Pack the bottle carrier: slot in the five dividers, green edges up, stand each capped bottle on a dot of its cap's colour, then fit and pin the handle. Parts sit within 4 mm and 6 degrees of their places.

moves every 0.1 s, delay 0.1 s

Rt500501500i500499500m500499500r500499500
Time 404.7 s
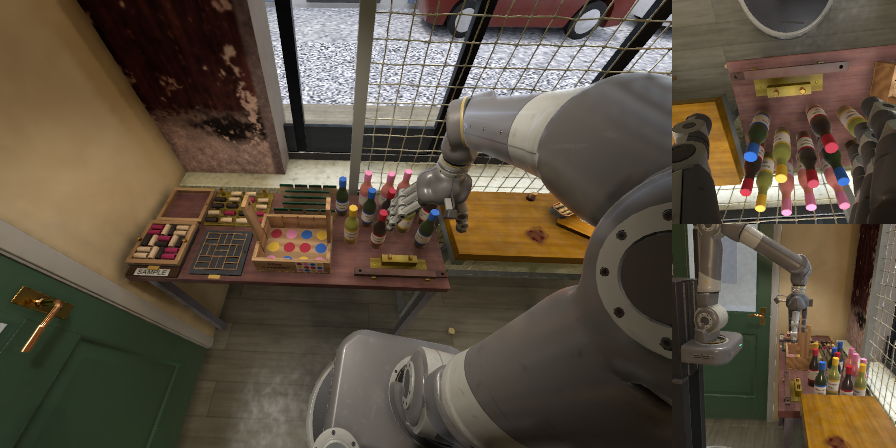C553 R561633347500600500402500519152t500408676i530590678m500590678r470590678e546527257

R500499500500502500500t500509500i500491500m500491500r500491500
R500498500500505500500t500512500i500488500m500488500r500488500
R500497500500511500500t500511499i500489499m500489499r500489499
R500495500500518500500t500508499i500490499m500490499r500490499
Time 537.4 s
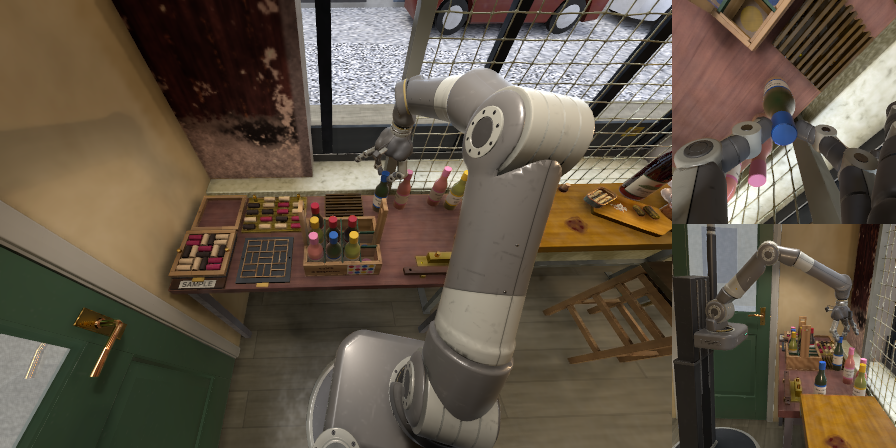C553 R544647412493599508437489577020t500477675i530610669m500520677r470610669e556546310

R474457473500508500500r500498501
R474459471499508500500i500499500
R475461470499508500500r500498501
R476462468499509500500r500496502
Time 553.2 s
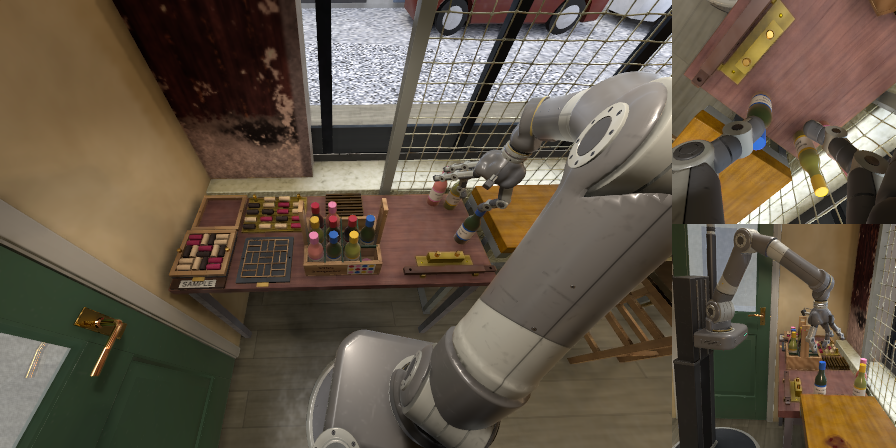C553 R614647378493599507432490573042t500466676i530625657m500532678r470625657e575541294

R523505507
R513503505501501499500
R506501502
hold
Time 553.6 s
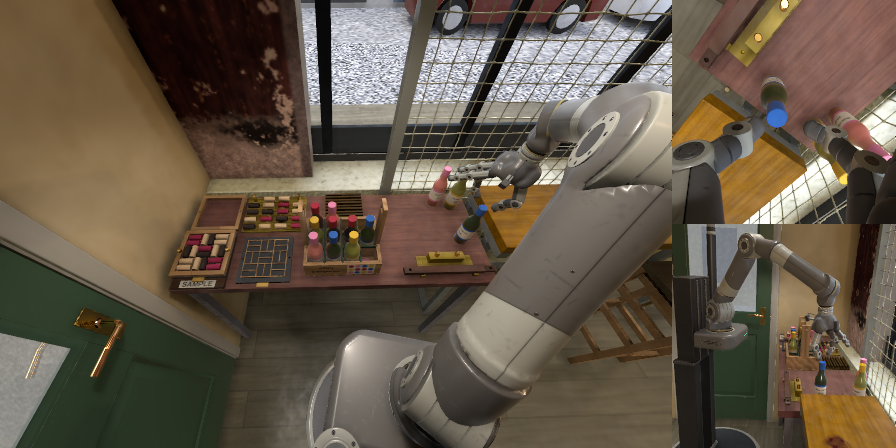C553 R623649381493599508434489574042t500466676i530625657m500532678r470625657e579544297

R500500500
hold
hold
hold
R499500500
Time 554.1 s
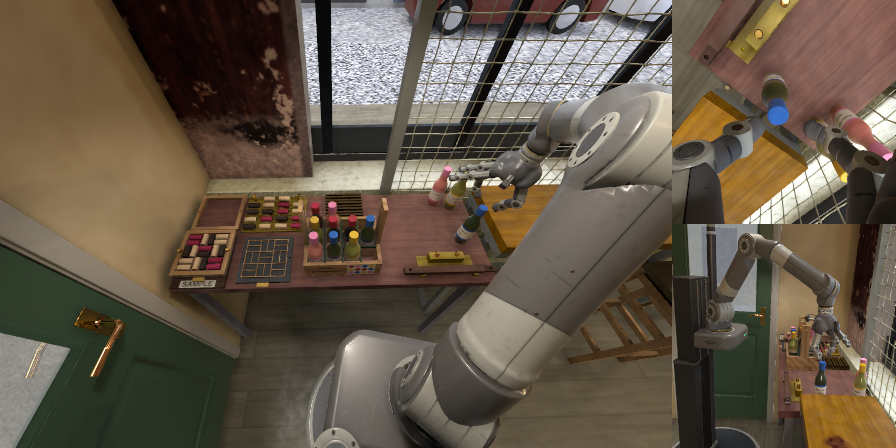C553 R623649381493599508434489574042t500466676i530625657m500532678r470625657e579544297

hold
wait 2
R500504498
R500509497t500504500m500497500
R500515498m500496500
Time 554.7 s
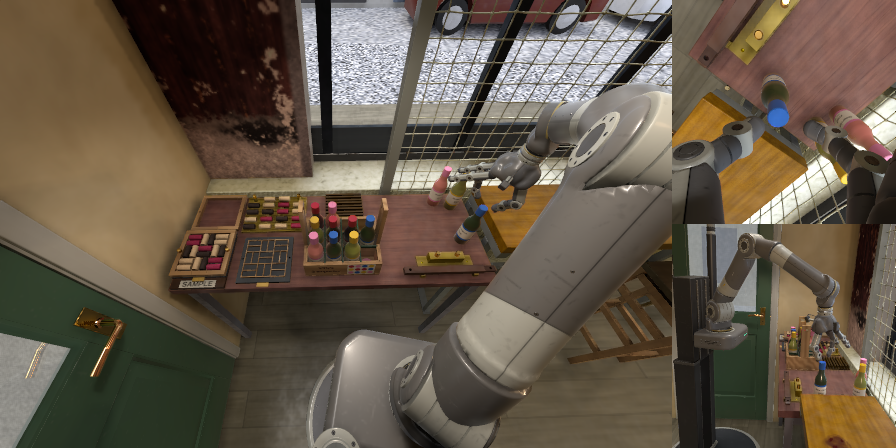C553 R623651380493599508434489574041t500467676i530625657m500531678r470625657e579544297

R500519499t500505500m500496500
R500518499t500504500m500496500
R500512499t500504500m500496500
Rt500504500m500496500
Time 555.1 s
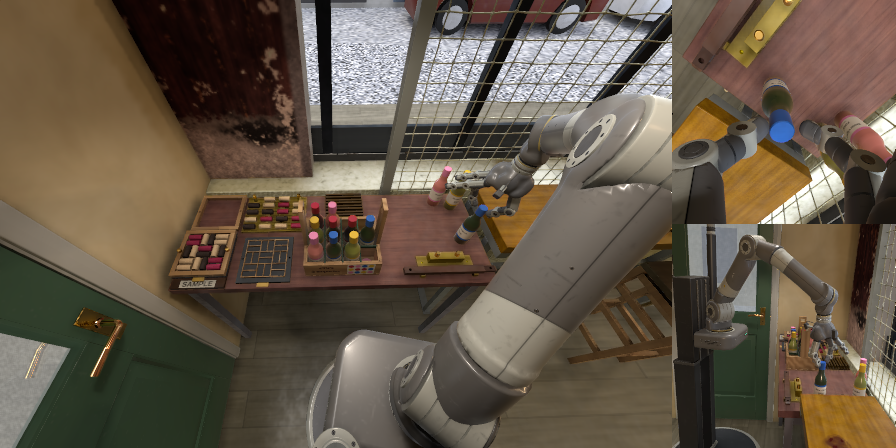C553 R623659380493599508434490574031t500472676i530625657m500526678r470625657e580546299

R500501500t500504500m500496500
Rt500499500m500496500
Rm500496500
Rt500506498i500499501m500492497r500499501
Rt500519493i500496504m500477490r500493506
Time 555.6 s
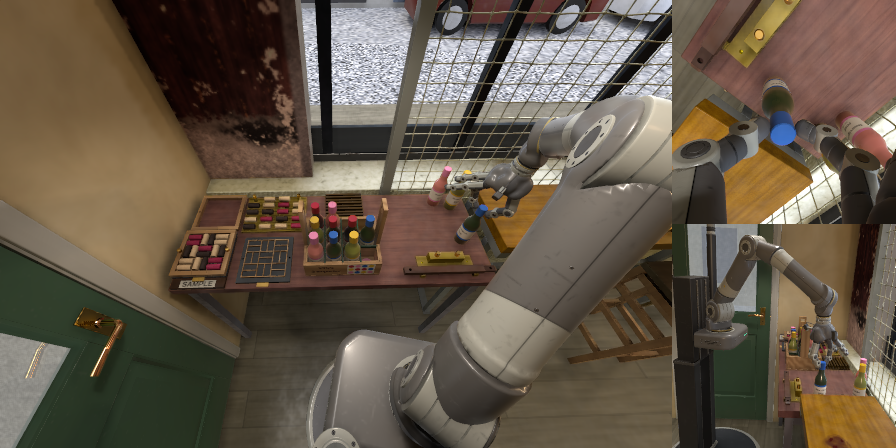C553 R623659380493599508434490574025t500473676i530625657m500521677r470625657e580546299

R500499500t500524491i500492507m500472487
R500494500i500492507m500471487r500492506
R499488500t500522491i500492507m500469486r500492506
R493480501t500525489i500491506m500464482r500492506
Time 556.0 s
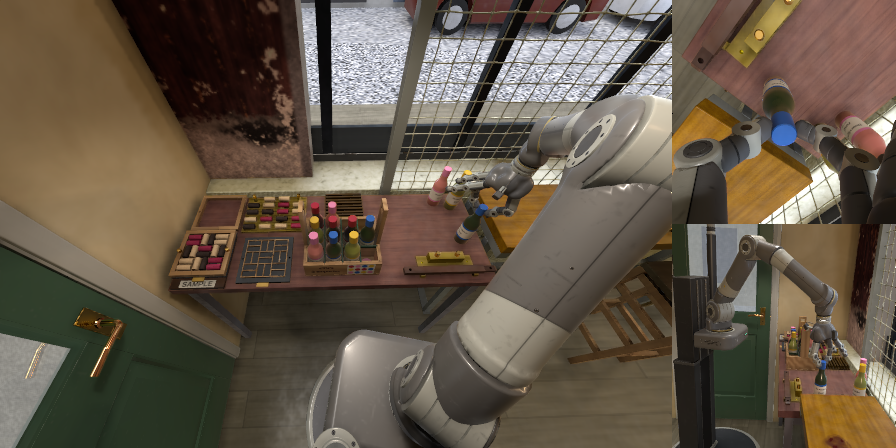C553 R622657380493599508434490574021t500476675i530616664m500520677r470615664e580545298

R485474502t500529487i500493505m500460478r500492505
R472474503t500532485i500496502m500455474r500492505
R461477504t500535482m500451469r500492505
R453482506r500492505
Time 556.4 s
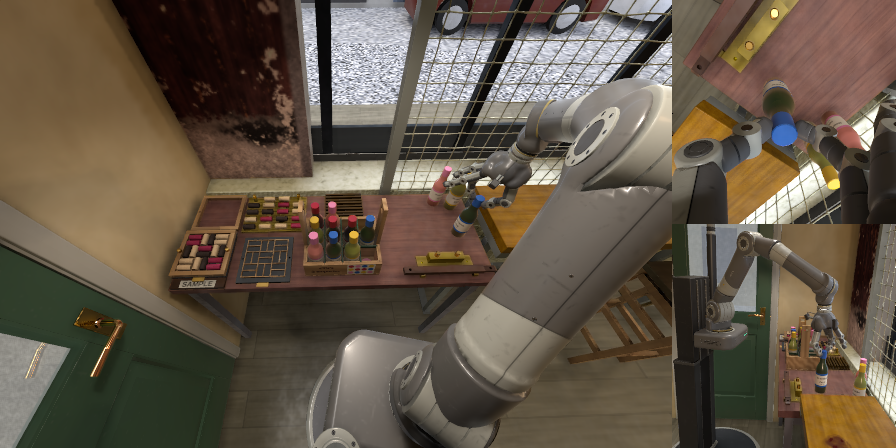C553 R611647381493599508434489574020t500477675i530604673m500520677r470605671e573540294

R451485506i500504497m500451470r500492504
R451487505
R451488504
R450489504r500496501
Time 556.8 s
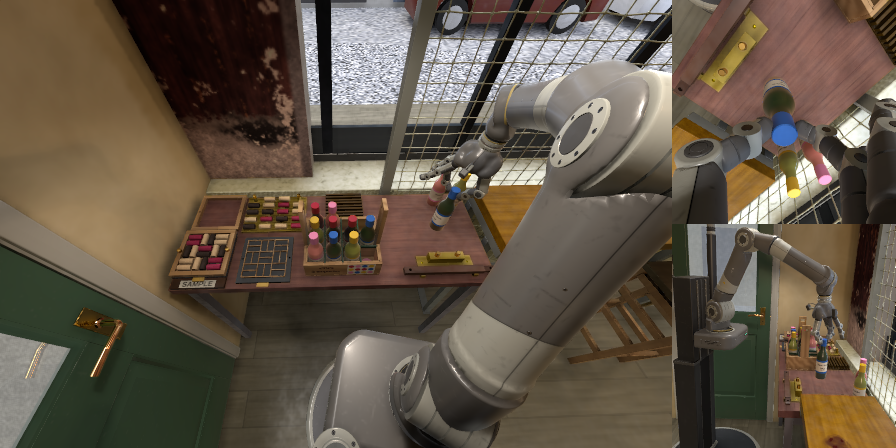C553 R589641384494599508434490574020t500477675i530602674m500520677r470597675e564536291

R450489505
R450489504
R451489503
R450489503
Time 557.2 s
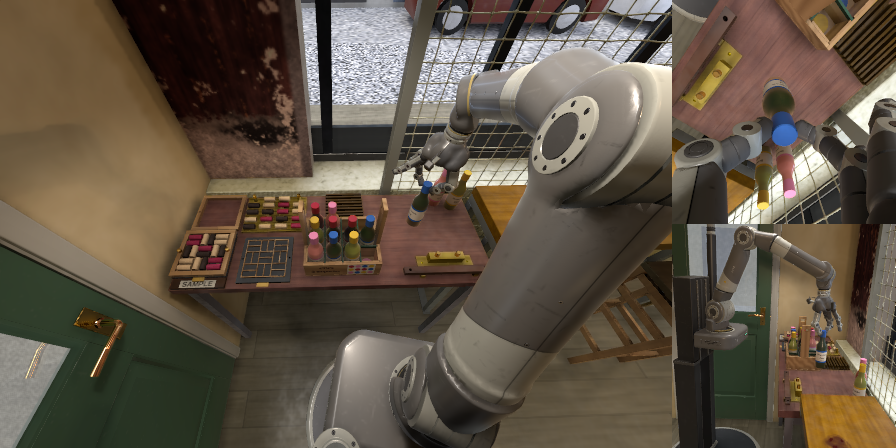C553 R567636386494599508434490574020t500477675i530602674m500520677r470594676e556534288

R450489502
R450489501
R450489500500500501500
R450490499
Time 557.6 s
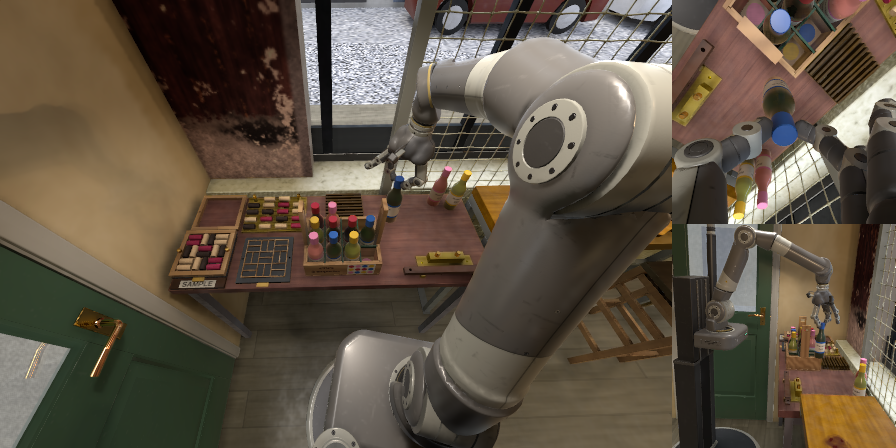C553 R544632386493599508434490574020t500477675i530602674m500520677r470594676e551533287

R450491498
R451493496
R453495494
R461501492
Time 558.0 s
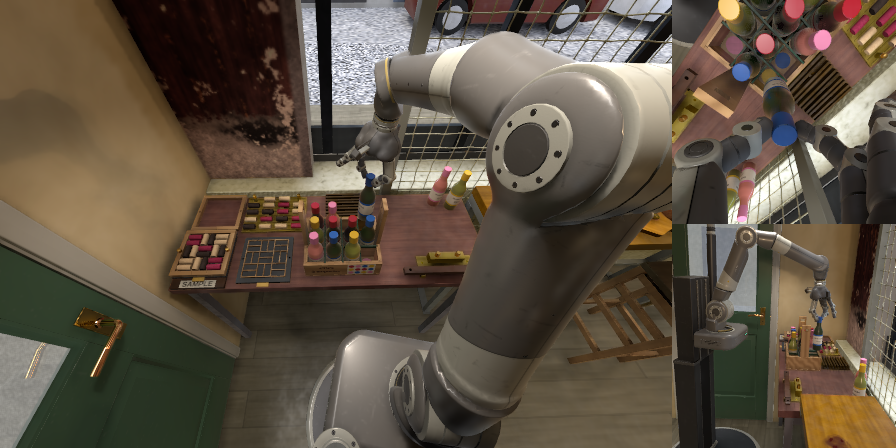C553 R522630385493599508434489574020t500477675i530602674m500520677r470594676e546533286

R471506491
R484509493
R495509497
R500505499
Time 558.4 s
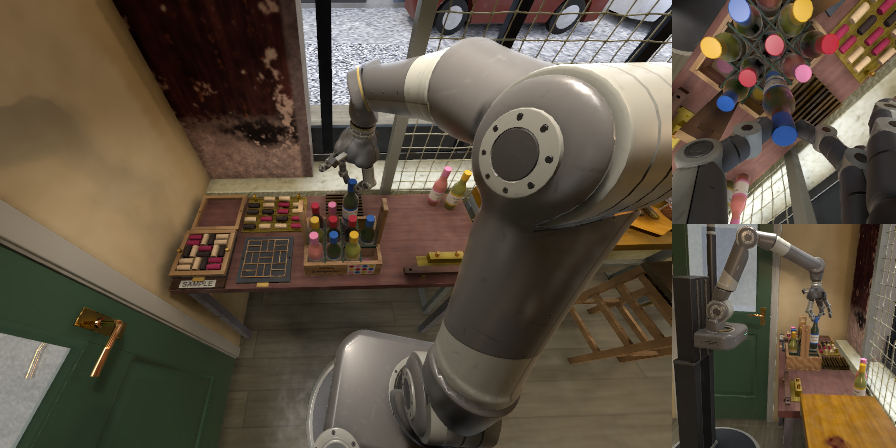C553 R514634382493599508434489574020t500477675i530602674m500520677r470594676e544533287

hold
hold
hold
hold
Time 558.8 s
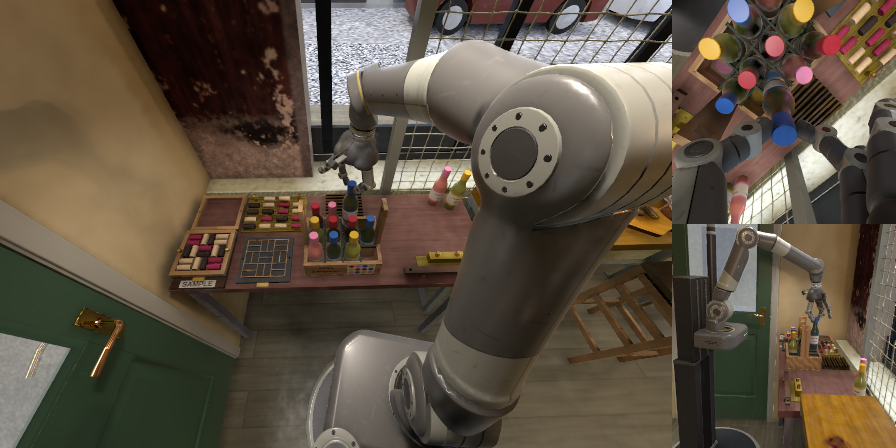C553 R514634382493599508434489574020t500477675i530602674m500520677r470594676e544533287

R501499500
R501499500
R501499500
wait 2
R501503499
R501507499
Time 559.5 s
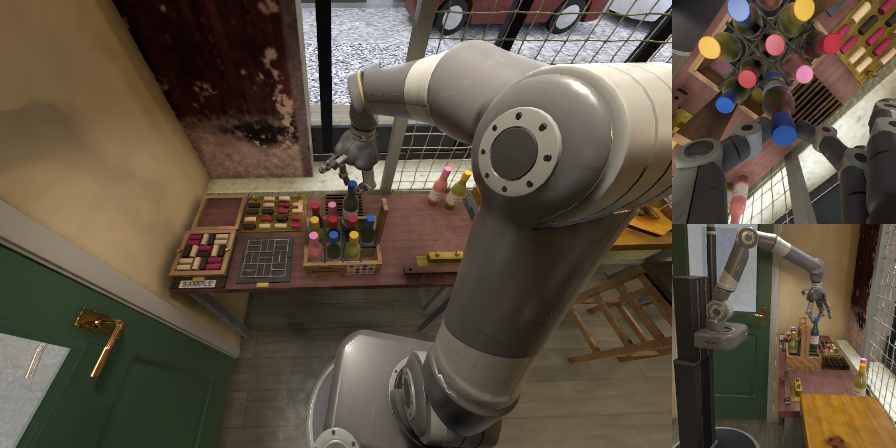C553 R514635382493599508434489574020t500477675i530602674m500520677r470594676e544533287

R501512499
R501515499
R500518499
R500520500
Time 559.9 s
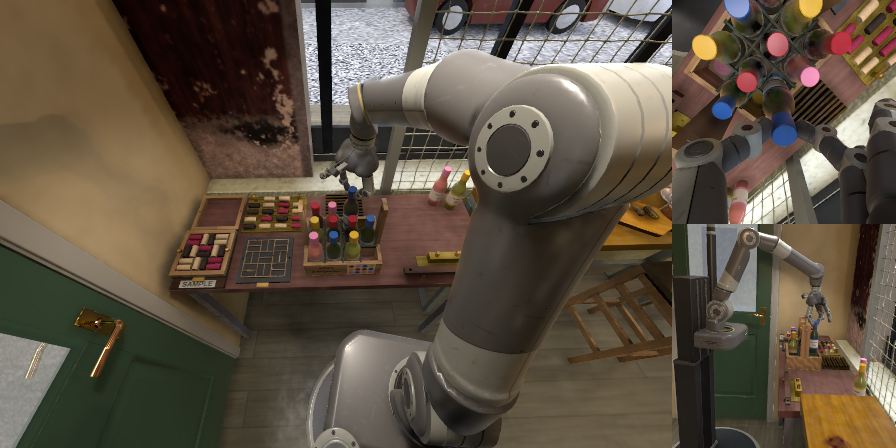C553 R514642382493599508434489574020t500477675i530602674m500520677r470594676e544534289

R500524500
R500526500
R500523499
R500517499
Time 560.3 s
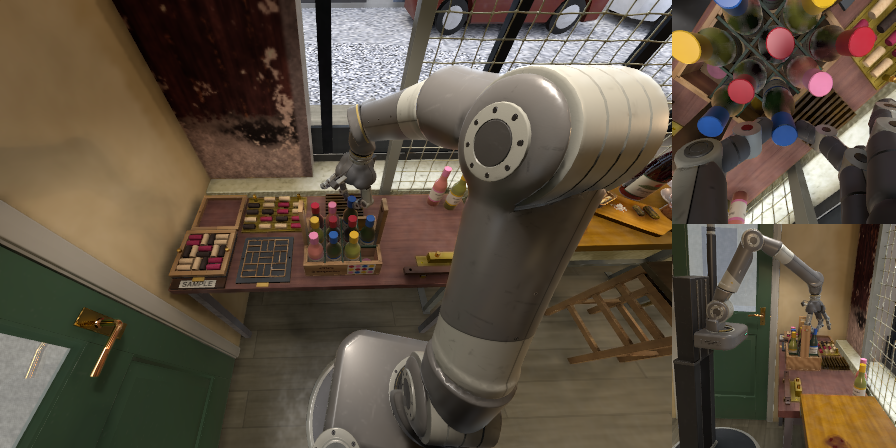C553 R514653382493599508434489574020t500477675i530602674m500520677r470594676e544536294

R500511499
R500508500t500526488i500505497m500461479
R500504500t500509497i500502499m500486495
Rt500499500i500501500m500500501
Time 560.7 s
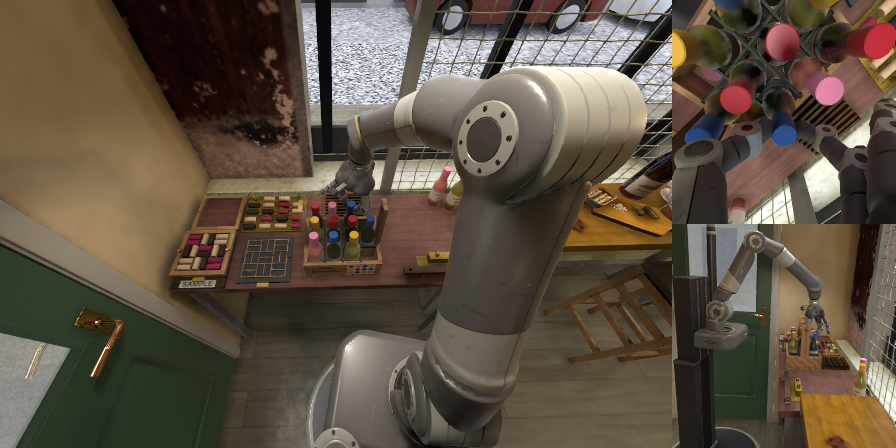C553 R514657382493599508434489574021t500477675i530603673m500521677r470594676e544537296

Rt500498500m500501500
R500500500t500497500i500499500m500502500
Rt500496500i500498501m500503499
Rt500492500i500511493m500508500r500514493
Ri500516490m500508500r500517491
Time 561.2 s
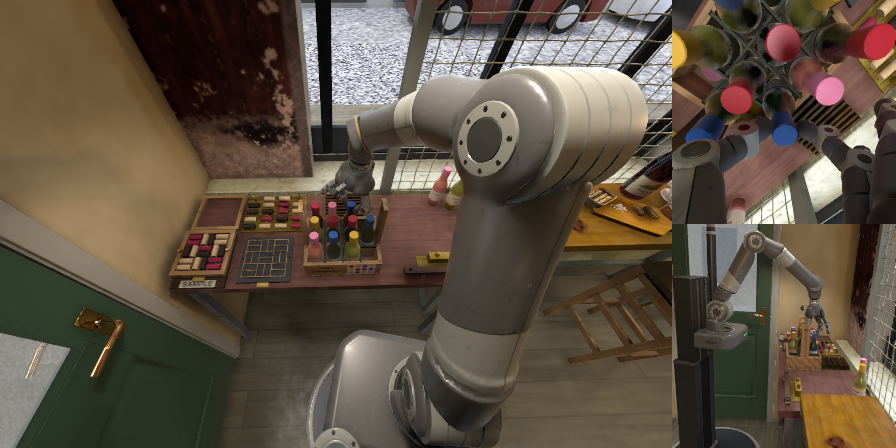C553 R514657382493599508434489574029t500473675i530602674m500525677r470594676e544537296

Rt500495501i500512492m500505501r500521488
R500499500i500507494r500514491
R500495500i500505496r500512491
R501488500i500505495r500508493
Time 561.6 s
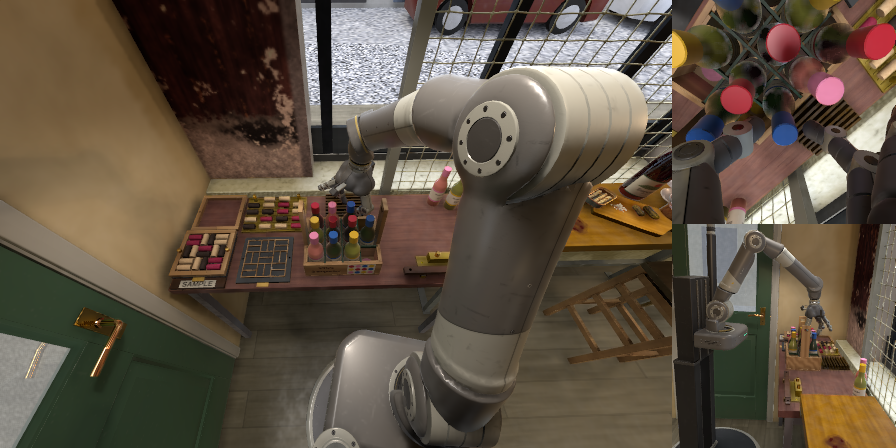C553 R514657382493599508434489574042t500466676i530615665m500531678r470617663e544536295

R501477500i500506495r500506495
R503467500500501500500i500505496
R510459501499504500500
R518456504499508500500i500505496
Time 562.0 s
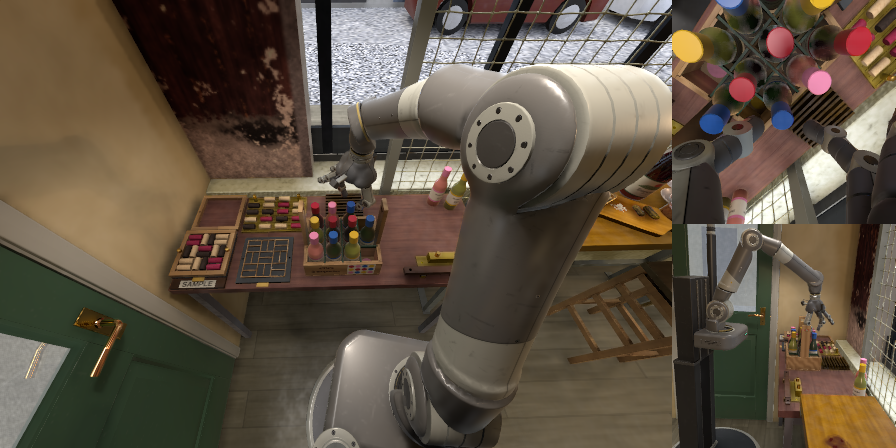C553 R515645382493599508435489575042t500466676i530618663m500531678r470625657e545534289

R530463507499513501500i500505495
R541473509498518502500
R548485511498521502500i500504496
R550496513499522502500i500503497
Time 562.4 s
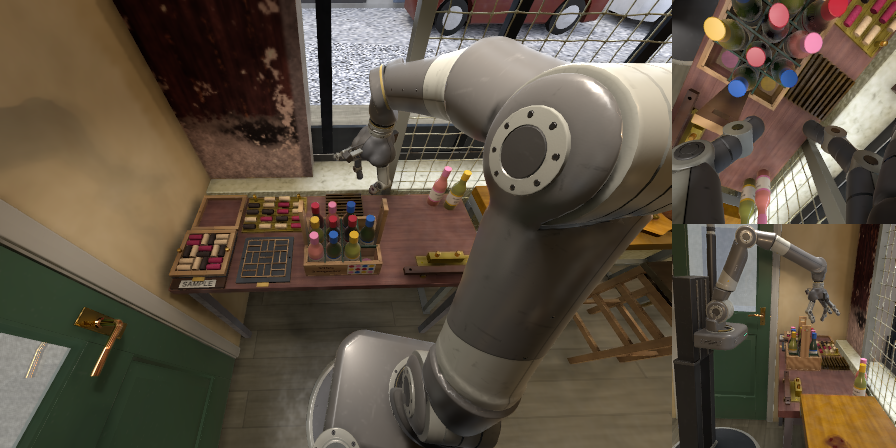C553 R530630385493599508454489588042t500466676i530620661m500531678r470625657e548533286

R550504514499522502500i500503497
R550509514499522502500
R550512515500522502500i500503497
R549511516500522501500i500503497
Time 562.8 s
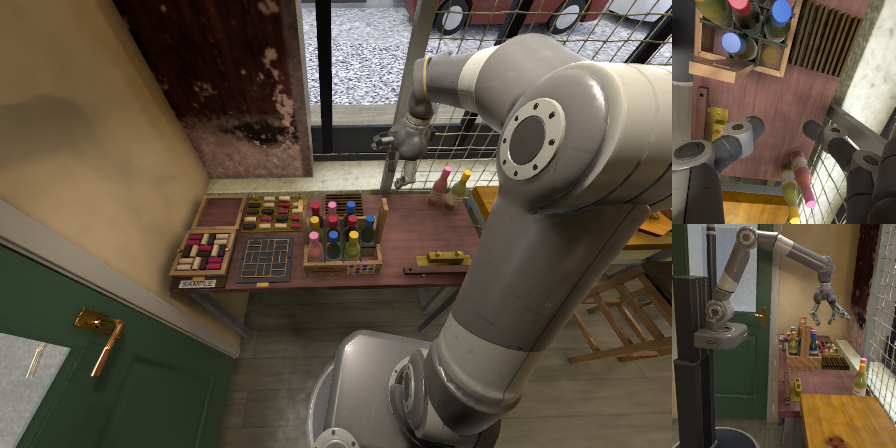C553 R552632391492599509486490599042t500466676i530619662m500531678r470625657e553535291

R549511516500522501500i500506494
R548511517501522502500
R548511518501521502500
R548511518501521502500
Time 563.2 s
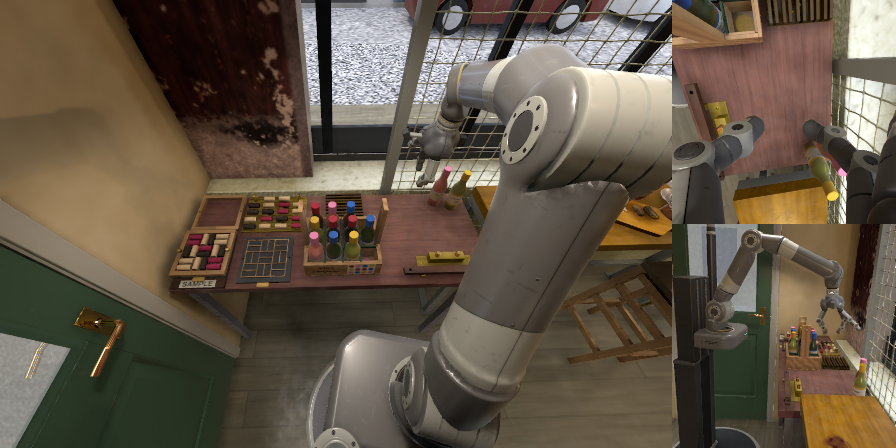C553 R574637399493599512521490597042t500466676i530619662m500531678r470625657e559540300

R547511520501522502500
R547511520501522501500
R547511521502522501500
R545511522502521501500
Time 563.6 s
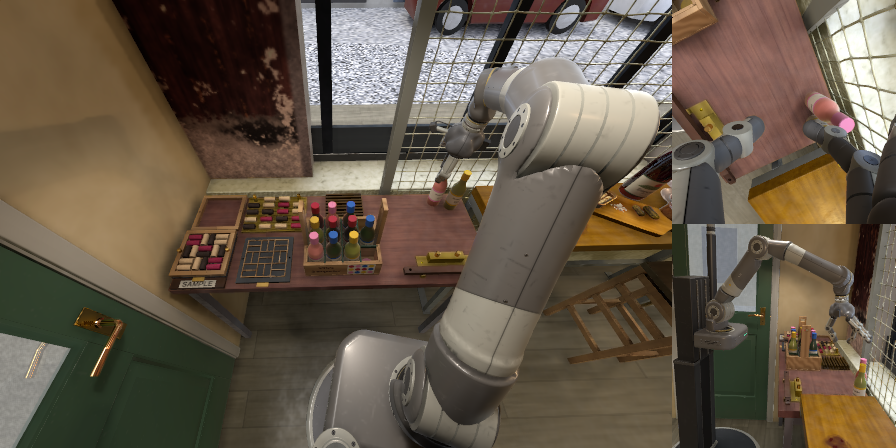C553 R595642408494599514552491585042t500466676i530619662m500531678r470625657e566548310

R545511522502521501500
R544511523503521501500
R538510521503519501500
R531508517502516500500
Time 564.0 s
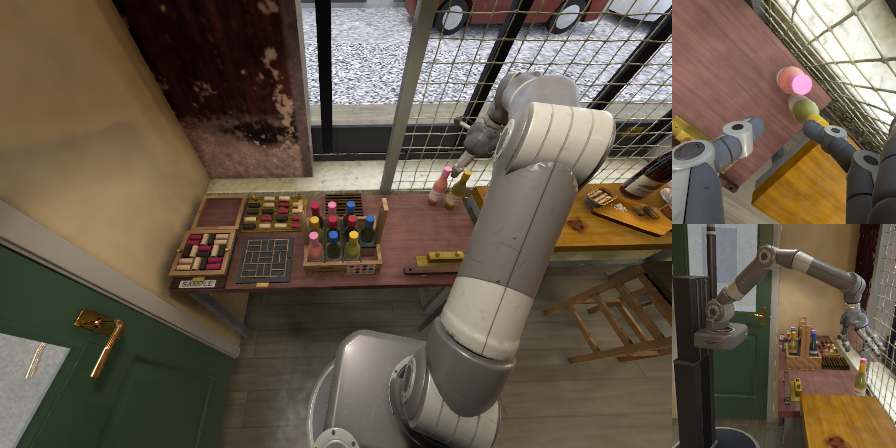C553 R615647418497598518577491563042t500466676i530619662m500531678r470625657e573560320

R521505512501511500500
R512503508501506500500
R506501504
hold
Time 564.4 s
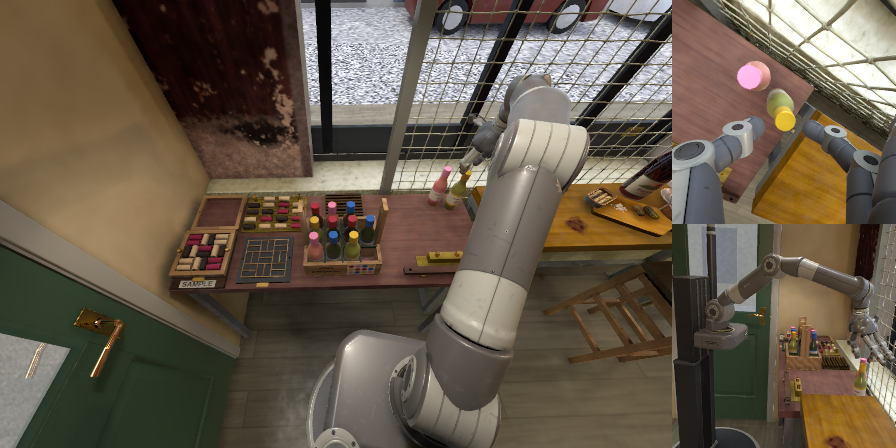C553 R624650422499598519586491551042t500466676i530619662m500531678r470625657e576566324

R500500499501500499500
hold
hold
hold
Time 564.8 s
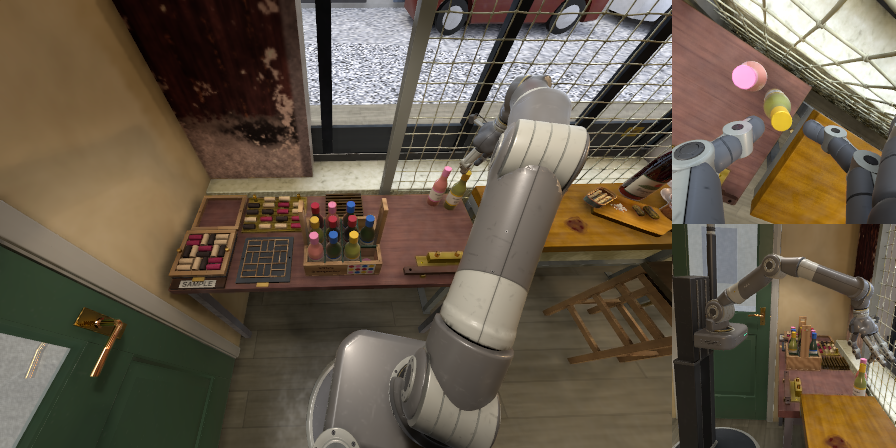C553 R624650422500598520585490551042t500466676i530619662m500531678r470625657e576565324

hold
R500503500
R500508501t500504500m500496500
R500516501t500505500m500495500
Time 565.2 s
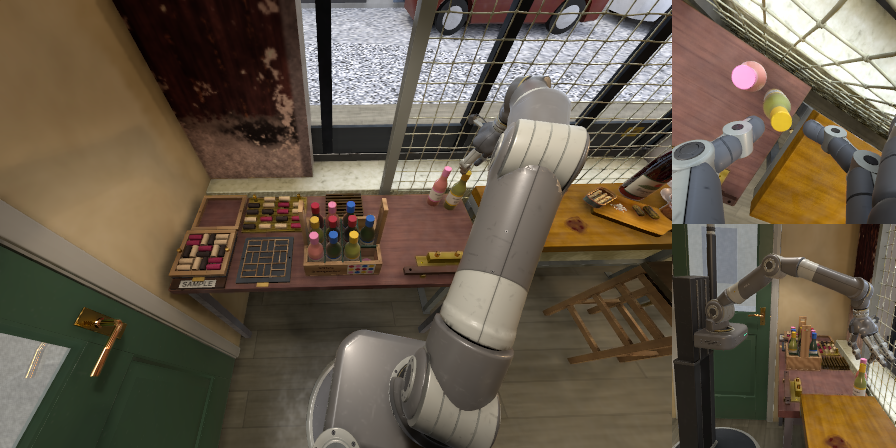C553 R624651423500598520585489551040t500467676i530619662m500530678r470625657e576565324

R501521500t500505500m500495500
R501518500t500505500m500495500
R500511500t500505500m500495500
R500505500t500505500m500495500
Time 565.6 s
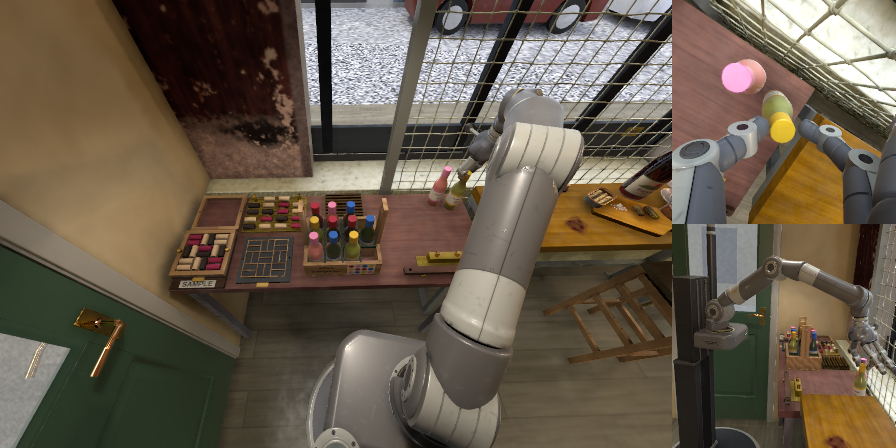C553 R624659423500598520585490551028t500473676i530619662m500524678r470625657e577567325

Rt500499500m500495500
Rt500501500m500499500
Rt500514495i500504497m500480492r500497503
Rt500529488i500501500m500462480r500493506
Rt500537481i500496503m500450468r500493506
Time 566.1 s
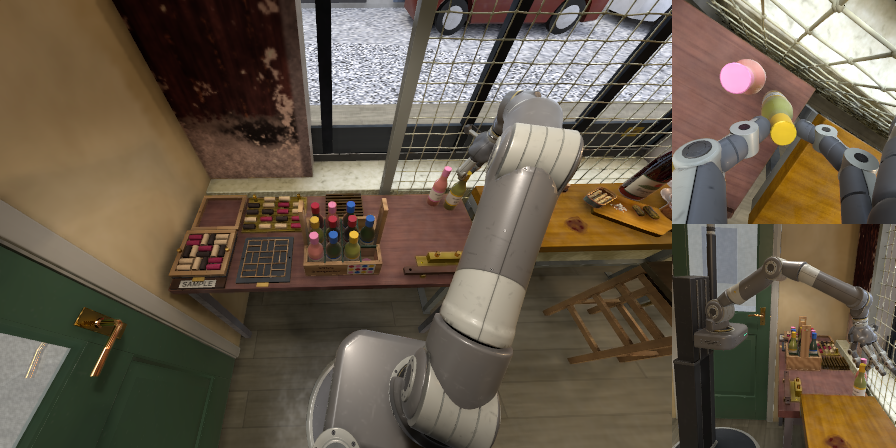C553 R624659423500598520585490551022t500475676i530620661m500520678r470623658e577567325

R500498500i500492507r500492506
R500493500t500535482i500492506m500450468r500492506
R500486500i500495504r500492506
R500473500i500495503r500492505
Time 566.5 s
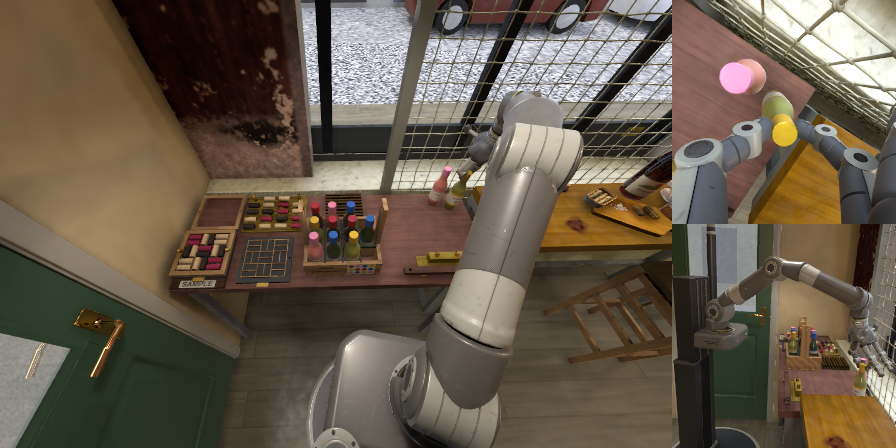C553 R624658423500598520585490551020t500477675i530612668m500520677r470613666e577567325

R500461500i500497502r500492505
R500451499r500493504
R499446499r500493504
R499444500
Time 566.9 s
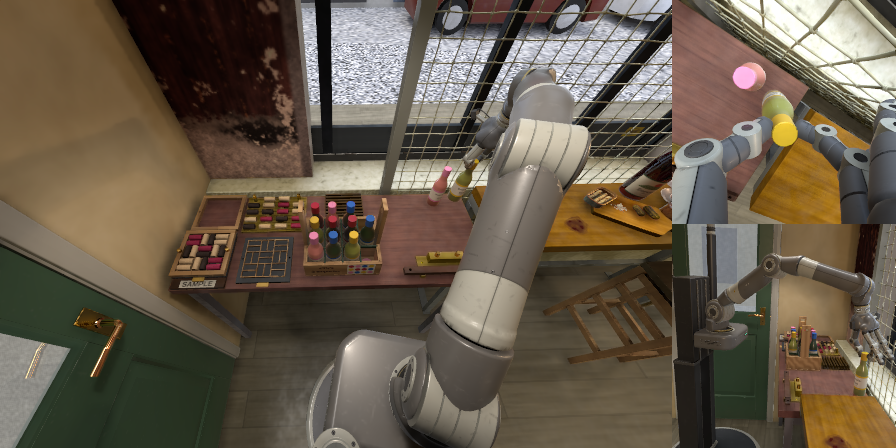C553 R624640423500598521585489551020t500477675i530605672m500520677r470604672e576563322

R497445499i500503498r500495502
R491447497499499501500
R483449495499498501500r500497501
R471457491500497500500r500496502
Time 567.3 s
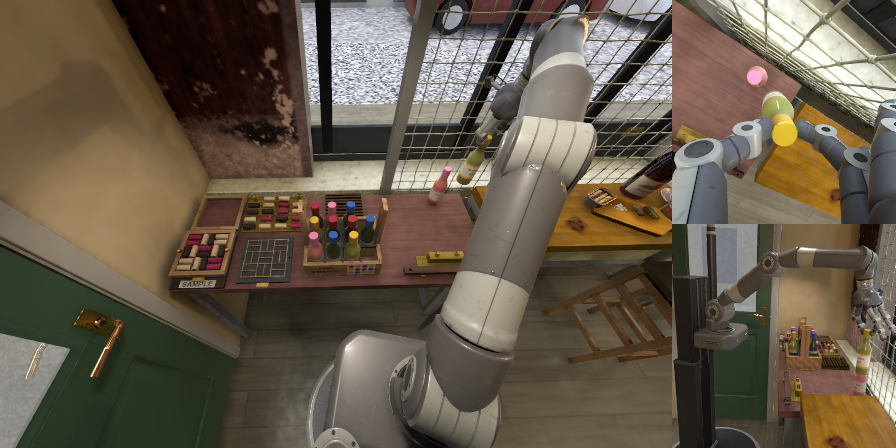C553 R622616422499598520585490552020t500477675i530606672m500520677r470598675e575562322

R460468487500496500500
R452483484500495500500
R449496484499495500500
R449506483499495500500
